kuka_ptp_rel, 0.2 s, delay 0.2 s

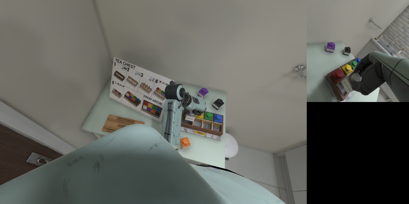R joints -55 11 110 -40 -106 61, 452 320 165, 4 -1 -100, 93 -37 4, 25, tips 20 33 148, 30 78 150, 8 77 150, -13 51 67. Torso joints 786. Base. Head 62 57. Camera 63 62 893, 26 48 -84, 88 -47 0

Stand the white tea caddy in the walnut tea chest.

PTP_REL {A1 -0.03, A2 -1.18, A3 -1.61, A4 0.40, A5 2.13, A6 1.82}
GRIP(10.6)
